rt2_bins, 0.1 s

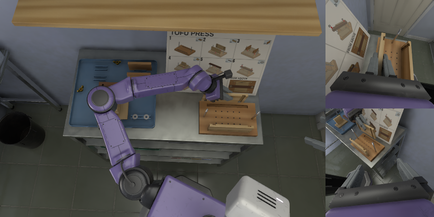R 507 -238 208, 22 73 -64, 96 -29 0, 94. L 537 85 123, 29 -67 -69, -92 -40 0, 15. Base. Camera 64 145 1048, 31 16 -94, 44 -90 -1

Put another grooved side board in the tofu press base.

0 128 128 128 128 128 128 0 129 123 125 128 128 128 254 128 128 128
